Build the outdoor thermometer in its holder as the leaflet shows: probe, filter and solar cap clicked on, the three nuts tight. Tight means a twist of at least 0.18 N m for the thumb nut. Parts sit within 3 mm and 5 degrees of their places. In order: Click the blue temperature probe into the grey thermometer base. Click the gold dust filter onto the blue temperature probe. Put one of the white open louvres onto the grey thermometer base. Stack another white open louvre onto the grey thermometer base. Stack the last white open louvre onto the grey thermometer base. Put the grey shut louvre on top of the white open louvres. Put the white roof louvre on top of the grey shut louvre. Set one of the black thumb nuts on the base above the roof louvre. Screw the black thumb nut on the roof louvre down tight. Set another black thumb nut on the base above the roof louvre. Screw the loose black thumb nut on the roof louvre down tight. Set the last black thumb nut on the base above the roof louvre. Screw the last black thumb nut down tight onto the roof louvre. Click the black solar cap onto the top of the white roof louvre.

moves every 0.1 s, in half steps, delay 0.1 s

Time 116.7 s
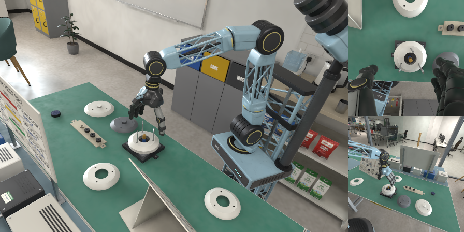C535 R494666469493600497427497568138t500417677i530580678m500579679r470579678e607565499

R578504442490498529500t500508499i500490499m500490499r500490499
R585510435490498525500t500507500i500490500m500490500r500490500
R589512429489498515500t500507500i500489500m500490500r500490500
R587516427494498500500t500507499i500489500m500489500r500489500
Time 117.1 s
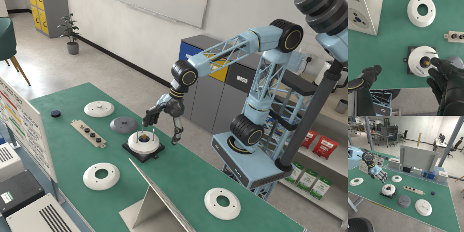C535 R512668454476597490427489568117t500426676i530567678m500567678r470567678e628564508

R587518427499498488500t500508499i500488500m500489500r500488500
R585520425501498482500t500508499i500489500m500488500r500488500
R587522427503496482500t500509500i500489500m500488500r500488500
R587524427505496484500t500509500i500489500m500488500r500489500
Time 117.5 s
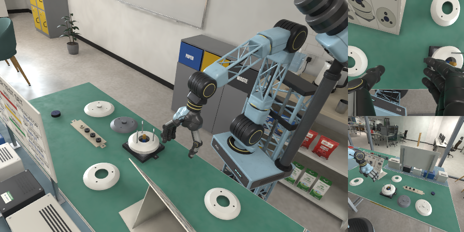C535 R531672438485598490426495567094t500435675i530553678m500553678r470553678e630565508

R587528425505498486500t500510500i500488500m500489500r500489500
R585532425505498486500t500511500i500489500m500495500r500495500
R583536428505498488500t500511500i500495500m500495500r500495500
R581542430505498490500t500510500i500496500m500496500r500495500
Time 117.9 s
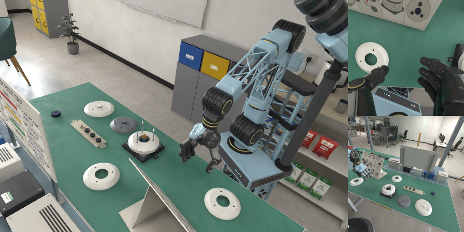C535 R550679422494600495425499566074t500446676i530541678m500544678r470544678e626564504

R579550432507498489500t500511500m500496500
R564556445505498492500t500502500m500499500r500499500
R545560458504498494500t500505500i500496500m500496500r500497500
R526548478t500502500i500500501m500499500r500499500
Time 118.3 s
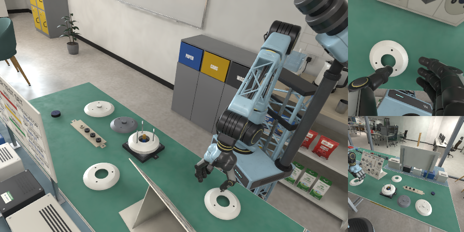C535 R564691411499600500424499565063t500453676i530539678m500540678r470540678e618564496

R509534489t500501500i500501500r500500501
R504516498t500506500i500498500m500497500r500497500
Rt500501500i500501500m500501500r500500501
Rt500501500i500501500m500501500r500499500
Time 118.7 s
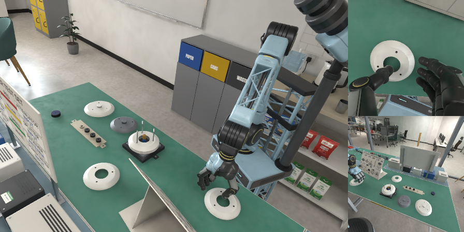C535 R566695409500600500424500564057t500457676i530538678m500538678r470538678e616565494

Rt500501500r500501500
hold
hold
R498512502
R496524504
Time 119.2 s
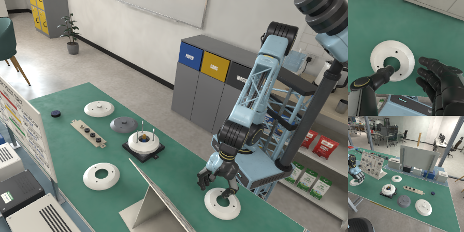C535 R565696409500600500424500564058t500458676i530540678m500539678r470539678e615565494

R496534504
R500538502
R500534500
R500522500
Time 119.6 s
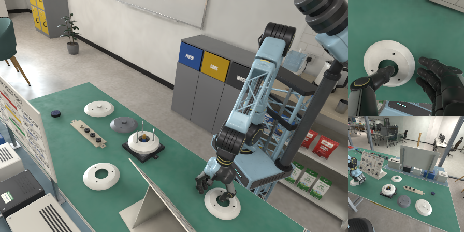C535 R565704410500600500424500564058t500458676i530540678m500539678r470539678e611565490

R500510502
hold
Rr500501500
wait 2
R502508500500500498500t500503500i500496500m500497500r500497500
Rt500507500i500493500m500493500r500493500
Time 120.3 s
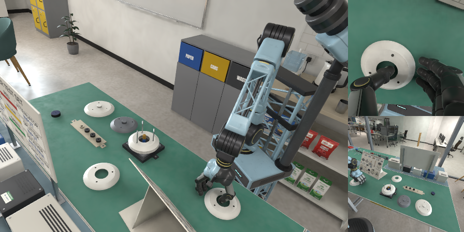C535 R565705410500600500423500564058t500458676i530540678m500539678r470539678e611565490

R502510500t500510500i500489500m500490500r500490500
R504510500t500512500i500488500m500488500r500489500
Rt500512500i500487500m500488500r500490501
R502510500500498498500t500512499m500495500r500496500
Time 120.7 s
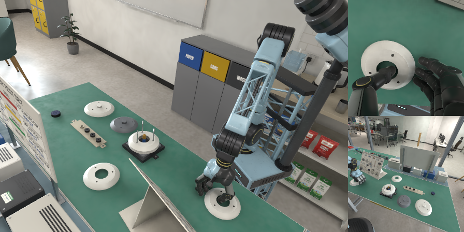C535 R565704410499600500424500565042t500464676i530539679m500530678r470529678e611565490

Rt500506499i500486499m500501500r500496500
Rt500500499i500485499m500502500
Rt500503499i500497499m500497500r500499500
Rt500506498i500496498m500495499r500498499
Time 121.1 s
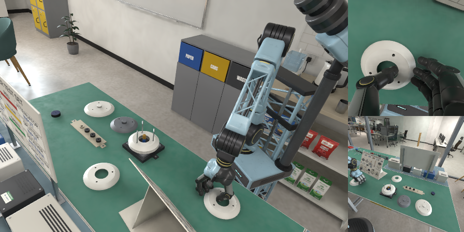C535 R565704410499600500424499565037t500468676i530537679m500529678r470524678e611565490

hold
R504508500t500505499
R502498500i500498500
R502484500
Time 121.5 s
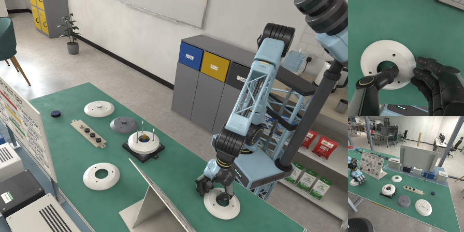C535 R565705410500600500423500564034t500471675i530533678m500528678r470524678e611565490

R500456502
R496432504
R490408507t500505499i500499500m500494499r500497500
R483392509t500506499i500498500
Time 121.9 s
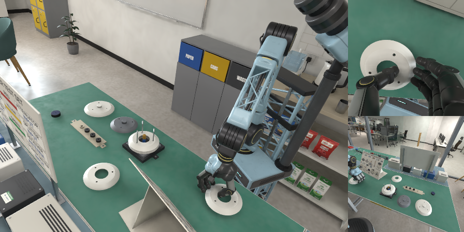C535 R565694410500600500423500564034t500471675i530532678m500528678r470524678e618565496

R469386516502498500500t500507498m500493498r500496499
R455390521502496500500t500508498i500498499m500492498r500495498
R438400525t500508498i500498499m500491498r500494498
R422412528502498498500
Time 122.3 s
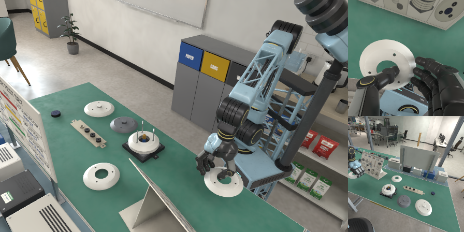C535 R557669414500600499422500563033t500472675i530530677m500528678r470524678e624564502

R406428531502496498500
R394444532
R386460531500496500500
R382474529
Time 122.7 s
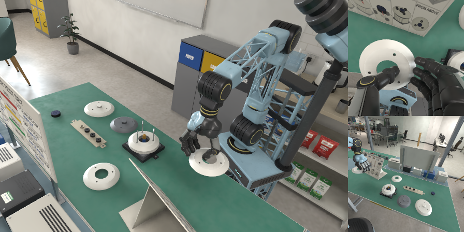C535 R536655420501600500421501561033t500472675i530529677m500528679r470524678e617564499

R380484525500498502500
R379492521502498502500
R377500517502498502500
R377504513500498502500
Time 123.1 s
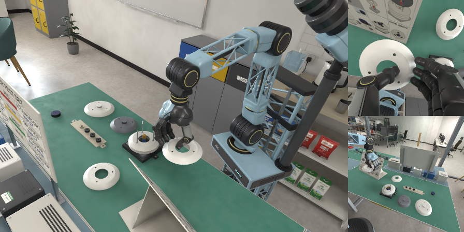C535 R510651426501600500419501559033t500472675i530529677m500528679r470524678e601567491

R378510511500496500500
R378514507e413528458
R378522505498498502500
R382526501
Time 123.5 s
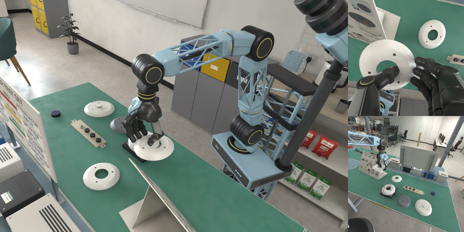C535 R483654428502600500418501557033t500472675i530529677m500528679r470524678e581573482

R382534503500498502500
R384544501
R390554498498498502500
R398566500498498502500
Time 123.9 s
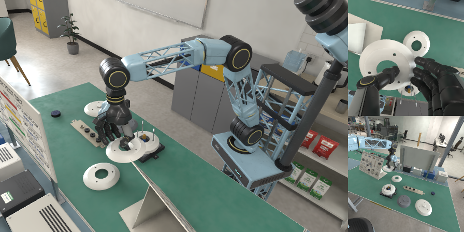C535 R458662428502600500417501556033t500472675i530529677m500528679r470524678e559584475

R410580497
R421592496500498504500
R440602499
R458604497498498502500
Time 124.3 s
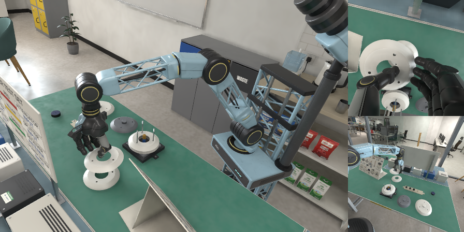C535 R439680428501600501416501554033t500472675i530529677m500528679r470524678e543597471

R476590496
R490570497
R500546498
R502532500
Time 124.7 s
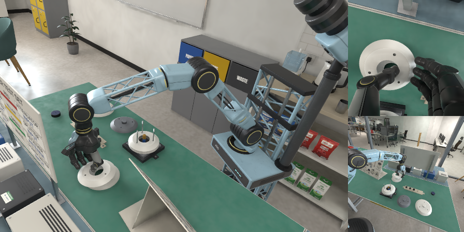C535 R434698427501600500416501554033t500472675i530529677m500528679r470524678e538602469

R500520500
R500512500
hold
Rt500507499m500490497
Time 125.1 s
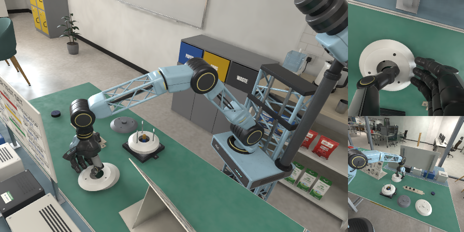C535 R435701427501600499416501554032t500472675i530529677m500528679r470524678e538602469

hold
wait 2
Rt500503499m500495498r500497499
Rt500500499m500499500r500500499
R500506500t500499500i500501500m500501500r500501500
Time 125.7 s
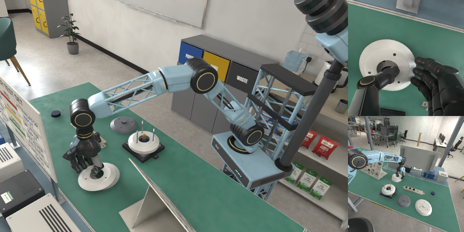C535 R434701427501600499416501554033t500472675i530529677m500528678r470524678e538602469

R500504500r500501500
R502498500t500499501i500502500m500501500r500501500
R502490500t500498501i500502500m500501500r500502500
R502478500t500494500i500505500m500505499r500506500
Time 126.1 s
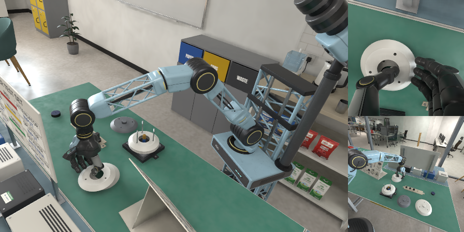C535 R435701427501600499416501554036t500471675i530531677m500530679r470525678e538602469

R504466498500504500500t500491500i500509501m500509499r500512500
R511468491500516500500t500488500i500513501m500511499r500514500
R523474484502528500500t500487500i500514501m500511500r500514500
R528478478502536500500t500487500i500513500m500510500r500512500
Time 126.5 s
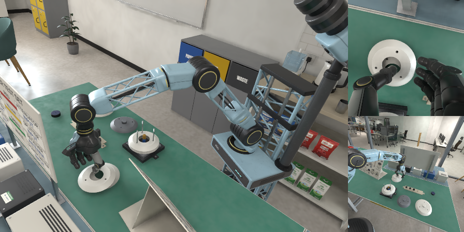C535 R436695426500600500421501561054t500461675i530541678m500539678r470538678e542600468

R529482480500536500500t500487500i500513500m500511500r500512500
R525490482500530500500t500487500i500512500m500511500r500512500
R519492487502524500500t500487500i500512500m500512500r500512500
R513498489500516500500t500487500i500512500m500512500r500512500
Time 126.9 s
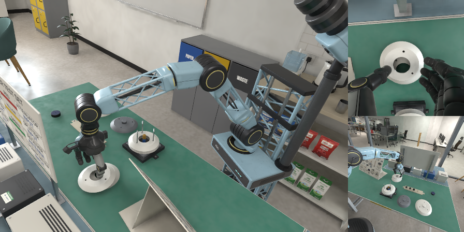C535 R442691422500600500438500578082t500447676i530556678m500552678r470552678e547597465

R510504495500508500500t500487500i500512500m500512500r500511500
Rt500488500i500512500m500511500r500511500
R502500498t500487500i500511500m500511500r500511500
Rt500486500i500511500m500511500r500512500
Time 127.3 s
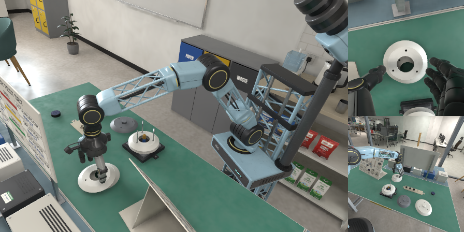C535 R444692421500600501443500582110t500433676i530571678m500566678r470566678e548596465

Rt500488500i500511500m500512500r500512500
Rt500489500i500510500m500512500r500512500
Rt500490501i500511500m500511500r500511500
Rt500488500i500507500m500508500r500511500
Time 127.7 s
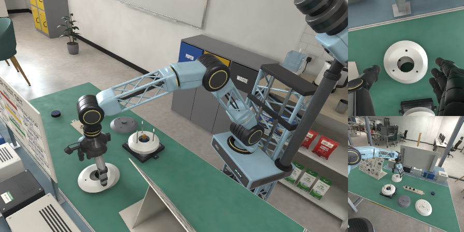C535 R444692421500600501442500582139t500418676i530585678m500581678r470581678e548596465

Rt500492501m500508500
Rt500495500m500505500
Rt500498500
hold
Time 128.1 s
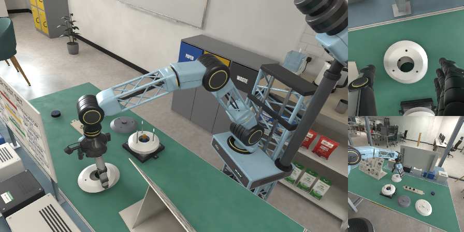C535 R444692421500600501442500582152t500408676i530591678m500591678r470590678e548596465

hold
R500506500
R498514500
R498526500
R500538500
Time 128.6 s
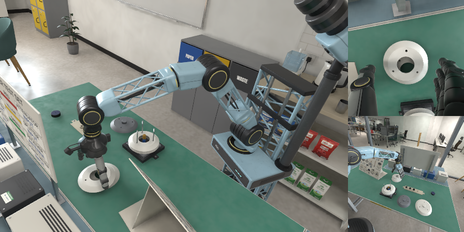C535 R443694421500600501442500582152t500408676i530591678m500591678r470590678e547597464

R500540500
R500536500
R500528500
R500522500
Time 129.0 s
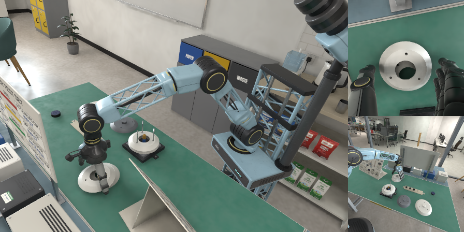C535 R443702421500600501442500582152t500408676i530591678m500591678r470590678e545599463

R500514500
R500506502
hold
hold
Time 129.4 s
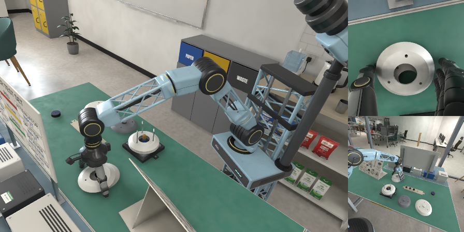C535 R443704421500600501442500582152t500408676i530591678m500591678r470590678e545599463

hold
R500498500498500500500t500502500i500498500m500498500r500498500
Rt500505500i500494500m500494500r500495500
Rt500508500i500491500m500491500r500492500
Rt500510499i500490499m500490499r500490499
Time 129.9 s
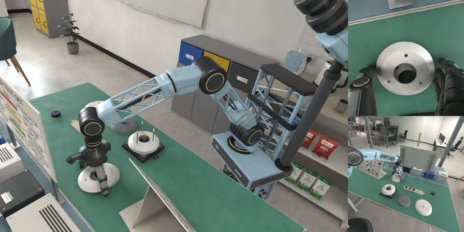C535 R443704421500600500442500582151t500411677i530586679m500586679r470586679e545599464

Rt500501501i500501500m500501500r500501500
Rt500506503i500501501m500498502r500500501
Rt500512505i500498502m500493504r500499502
R500498500i500495502r500494502
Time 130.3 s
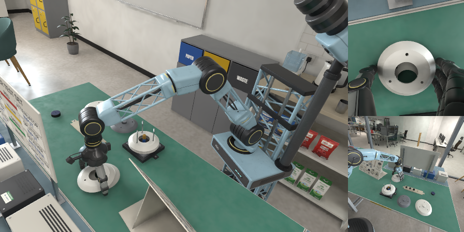C535 R443704421500600500442500582147t500415677i530583679m500585678r470584679e545599463

R500490500t500513503i500494502m500489503r500493502
R502478500t500511502m500487503
R504454504i500494501m500486503
R509434513t500511502r500498500
